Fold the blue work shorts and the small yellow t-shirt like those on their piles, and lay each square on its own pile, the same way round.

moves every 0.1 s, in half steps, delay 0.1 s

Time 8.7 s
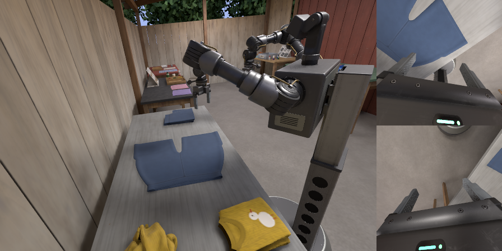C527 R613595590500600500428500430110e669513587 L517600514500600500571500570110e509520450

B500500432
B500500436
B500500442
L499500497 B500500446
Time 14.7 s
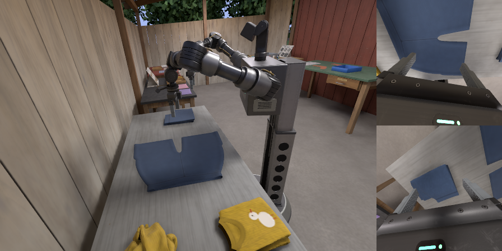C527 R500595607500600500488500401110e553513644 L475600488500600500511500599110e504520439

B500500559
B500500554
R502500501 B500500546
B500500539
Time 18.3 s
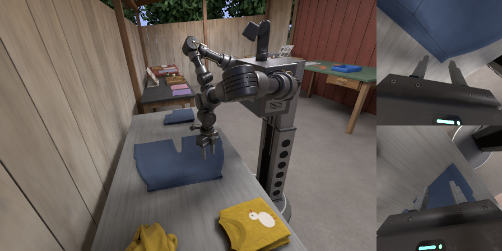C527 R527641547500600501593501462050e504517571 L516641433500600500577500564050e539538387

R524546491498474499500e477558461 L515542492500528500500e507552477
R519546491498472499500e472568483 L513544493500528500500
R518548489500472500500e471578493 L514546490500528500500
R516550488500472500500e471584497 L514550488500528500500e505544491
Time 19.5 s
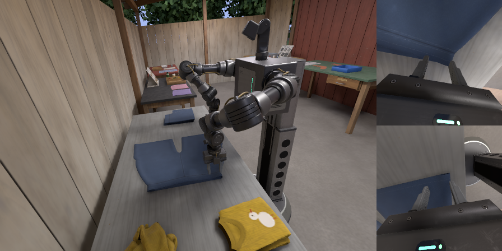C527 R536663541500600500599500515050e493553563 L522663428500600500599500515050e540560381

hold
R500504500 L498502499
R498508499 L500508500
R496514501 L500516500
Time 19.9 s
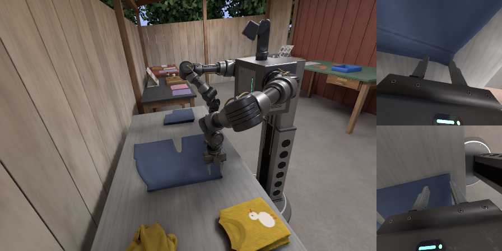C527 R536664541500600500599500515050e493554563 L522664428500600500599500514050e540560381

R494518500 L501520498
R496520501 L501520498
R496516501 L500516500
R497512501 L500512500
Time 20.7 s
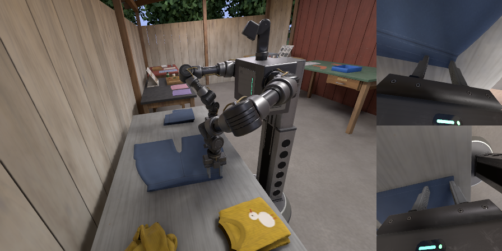C527 R534669541500600500599500515050e492559565 L522669427500600500599500514050e540564381

R500504500
R500504500 L500504500
R500504500 L500506500
R500504500 L500506500
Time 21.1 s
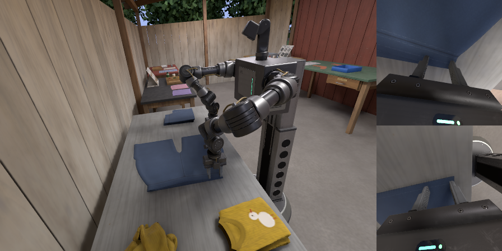C527 R534670542500600500599500515050e492560566 L522670427500600500599500514050e540565381

R500506500
R500506500 L500506500
R500506500
hold
hold
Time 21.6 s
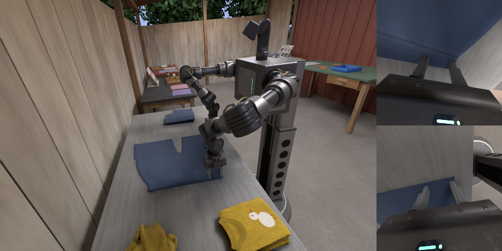C527 R534671542500600500599500515050e492561566 L522670427500600500599500514050e540565381

R500506500500500500495 L500504500500500500495
R498504499
R496504499501500498490 L496506499500500500490
L494504498
R494504498500500500492 L494504498500500500492
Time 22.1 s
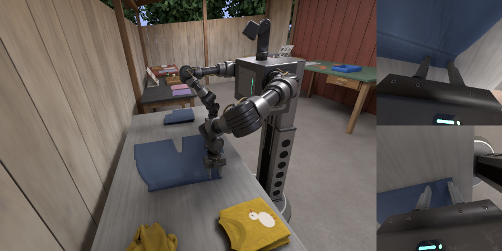C527 R534671541500600500599500515040e492561566 L521670427500600500599500514040e540565381

R494504500 L494506498
R494504500 L494504498500500500497
R494504500500502500497 L494504498
R492504500500502500490 L494506498500500500495
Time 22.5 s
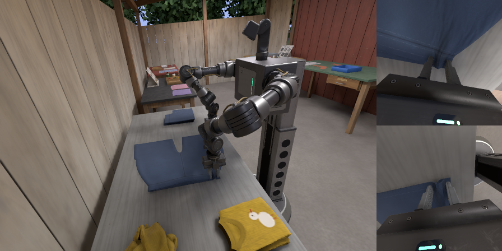C527 R533670541500600500599500515032e492561566 L520670427500600500599500514030e540565381

L494506498
R494504500 L494504498500500500493
R492506500500500500497 L492506498
R492504500500500500490 L492506498498500499496
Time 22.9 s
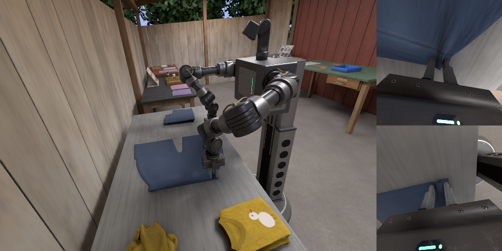C527 R532670541500600500599500514022e492560567 L519670427500600500599500514019e540565381

R492504500 L492504498
R492506500501500498496 L494506498500500500494
R492504500 L494506498
R492504500500500500494 L494504498500500500495
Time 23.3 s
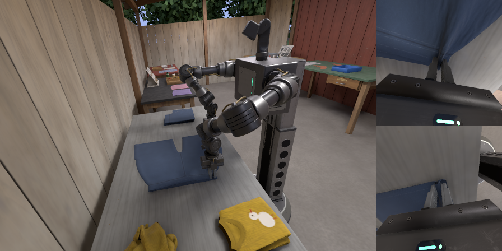C527 R531671541500600500599500515012e492560568 L518670427500600500599500514011e539565382

L492506498
R492504500500500500495 L492508498
R492506500500500500495 L492506498
R490504499500500500495 L492506498
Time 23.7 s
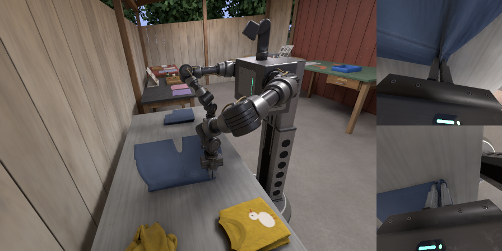C527 R530670541500600500599500515010e492560569 L517670427500600500599500514006e539565382

L494504498498500499490
hold
L497506497500500500500
R497506501
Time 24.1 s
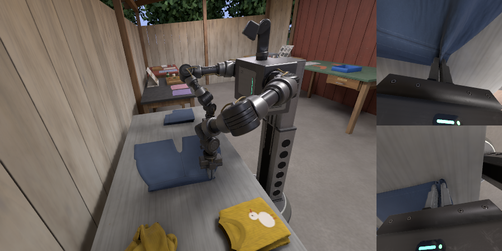C527 R529670541501600500599500515009e492560570 L517670427500600500599500514005e538565383

hold
hold
R494496500 L496502499
R490484499e498494512 L496496499
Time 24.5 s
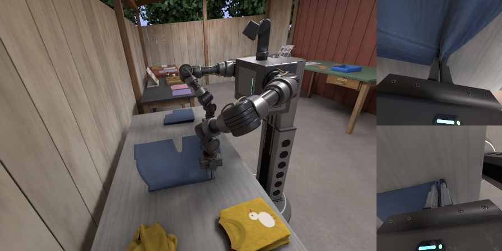C527 R529670541500600500599500515009e492560570 L516670427500600500599500514005e539565382

R485468500e499488525 L494490498
R484452499e500476534 L494482498
R480442498e502464534 L494474498
R476438497e504448528 L494472498
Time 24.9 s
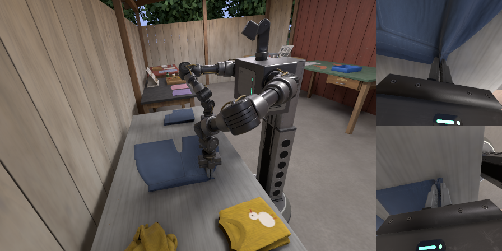C527 R526663540500600500599500515009e492556574 L515667426500600500599500514005e539564382

R472438495e507442523 L494474498
R472442495e510442520 L492476500
R468446496 L492478500
R461446496 L490478499
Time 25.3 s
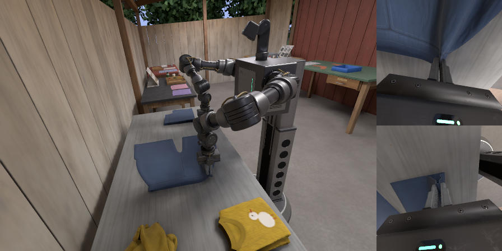C527 R520650539500600500599500515009e493545580 L514662426500600500599500514005e539560382

R454446494 L490478499
R448446492 L488476498
R444444491 L486476498
R440444492 L484476497
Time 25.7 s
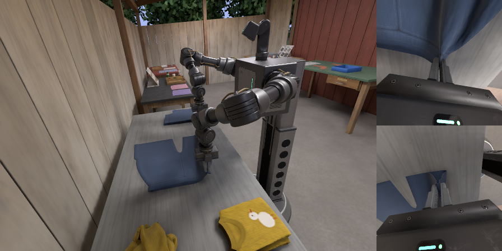C527 R510638538501600500599500515009e496534586 L511657426500600500599500514005e539557382

R440448492e514460509 L487478496
R442452492e513464504 L486478498
R448458492e511470504 L488482498
R458466493 L490486499
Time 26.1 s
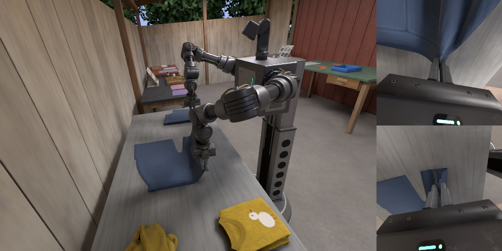C527 R497627536501600500599499515009e499526588 L508652426500600500599500514005e539553382

R470474497 L494490498
R480484498 L496492499
hold
R496498499
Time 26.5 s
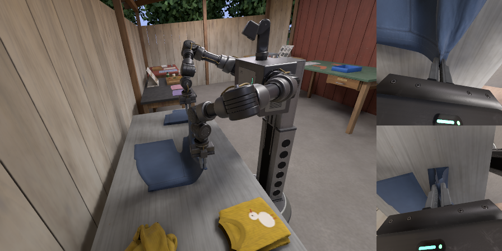C527 R491622535501600500599500515009e501523588 L507650425500600500599500514005e539552383

R500500500
hold
hold
hold
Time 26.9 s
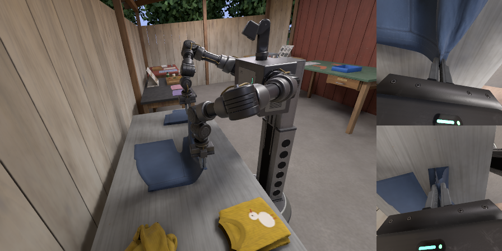C527 R491622535500600500599500515009e501522588 L507650425500600500599500514005e539552383

hold
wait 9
B501500500
B508500500
B520500500
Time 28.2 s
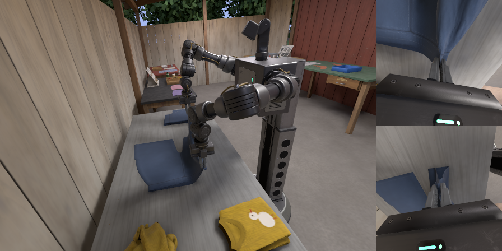C527 R491622535500600500599500515009e501523588 L507650425500600500599500514005e539552383

R496502499500500500500 B535500500
R490504499 B548500501
B556500501
B559500500
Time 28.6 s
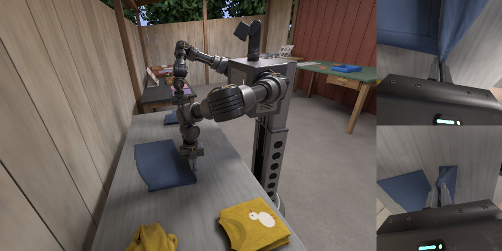C527 R475622532500600500599500515009e487522586 L491650423500600500599500515005e526552380

B560500500
B555500500
B547500501
B536500500
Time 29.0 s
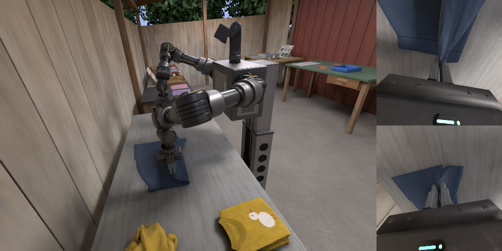C527 R450623528500600500599500515009e463522582 L466650419500600500599500515005e501552377

B522500500
hold
hold
hold
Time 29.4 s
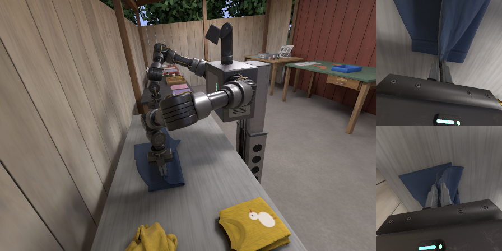C527 R442623527501600500599499515009e452523581 L458651417500600500599500515005e491552375

hold
hold
hold
hold
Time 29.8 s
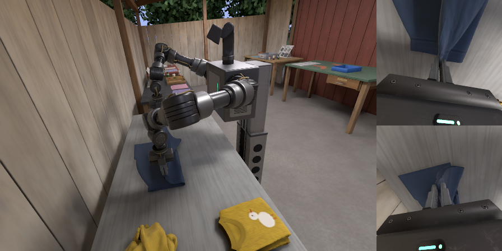C527 R443623527500600500599500515009e453522581 L459650418500600500599500515005e491552375

hold
hold
hold
hold
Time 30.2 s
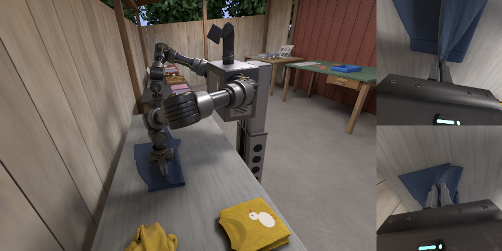C527 R443622527500600500599500515009e453522581 L459650418500600500599500515005e491552375

hold
hold
hold
R496504501 L500502500
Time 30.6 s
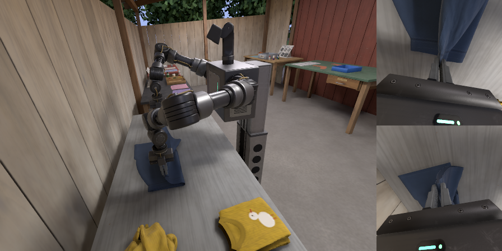C527 R443622527500600500599500515009e453522581 L459650418500600500599500515005e491552375

R488512498 L496504499
R478524497 L494506500
R470534497 L492510500
R459542496 L490514499
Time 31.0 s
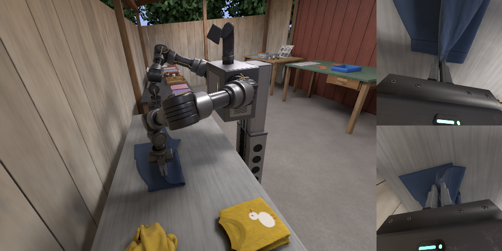C527 R439626527500600500599500515009e451525580 L458651418500600500599500515005e491552375

R456548494 L490514499
R452552493 L488516498
R450554493 L486516498
R447554494 L486518498
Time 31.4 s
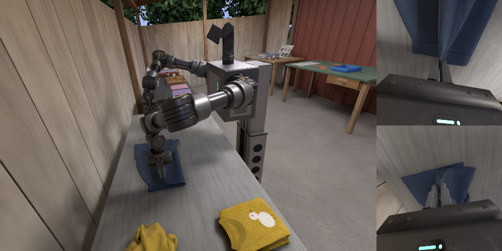C527 R430636526501600500599499515009e448533576 L455655417500600500599500515005e489554376

R449554495e485558481 L488518498
R456550494 L490518499
R459548496 L490516499
R462542494 L490516499
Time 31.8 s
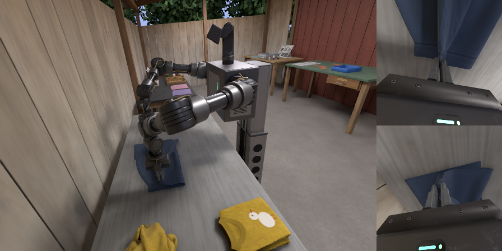C527 R419648524501600500599499515009e445544571 L453659417500600500599500515005e488557378

R464540495e495544477 L492518500
R464542495e495550484 L492518500
R464544495e496552478 L492520500
R466542496e498542472 L492520500
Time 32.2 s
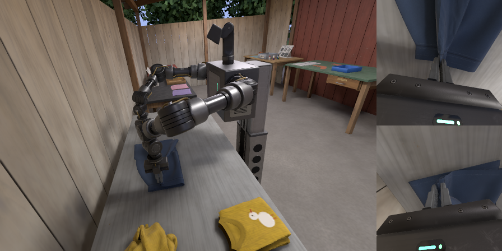C527 R412657523501600500599499515009e444554566 L451662417500600500599500515005e486560379

R468540496 L492520498
R472536495 L492518498
R476530497e501542477 L494516498
R482522496 L496512501
